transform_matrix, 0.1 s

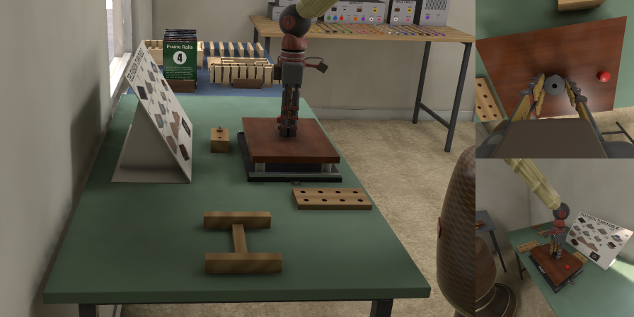R 612 -144 94, -1 0 -100, 26 -97 0, 44. Base. Camera 381 1252 577, 23 -89 -38, -96 -27 4
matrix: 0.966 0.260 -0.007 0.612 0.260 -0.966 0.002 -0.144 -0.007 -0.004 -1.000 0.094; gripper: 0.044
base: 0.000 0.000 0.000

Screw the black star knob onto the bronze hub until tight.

matrix: 0.972 -0.237 -0.002 0.613 -0.237 -0.972 -0.004 -0.144 -0.001 0.004 -1.000 0.095; gripper: 0.037
